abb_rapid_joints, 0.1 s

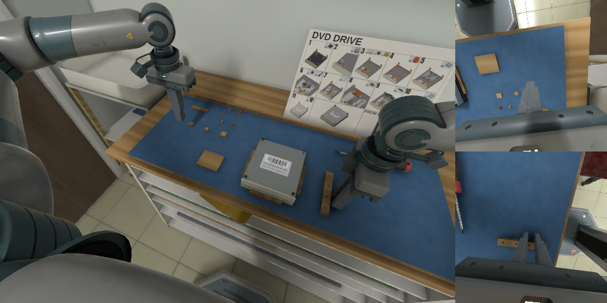R joints 102 37 -107 129 -88 76 2, 453 -141 35, -1 0 -100, -100 2 1, 17. L joints 99 64 -93 116 -85 92 -128, 522 362 94, 1 -1 -100, 1 100 -1, 0. Torso joints 590. Camera 126 31 511, 59 25 -77, 39 -92 0
T_ROB_R: MoveAbsJ [102.3,36.7,-107.0,129.5,-87.7,76.3,2.1], vmax, fine, tool0;
T_ROB_R: g_MoveTo 17.0;
T_ROB_L: MoveAbsJ [99.0,63.9,-93.4,116.5,-84.8,91.7,-128.0], vmax, fine, tool0;
T_ROB_L: g_MoveTo 0.0;
Set_torso [590.4];

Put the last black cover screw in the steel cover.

T_ROB_R: MoveAbsJ [102.4,36.6,-106.9,129.4,-87.6,76.3,2.1], vmax, fine, tool0;
T_ROB_R: g_MoveTo 0.0;
T_ROB_L: g_MoveTo 1.0;
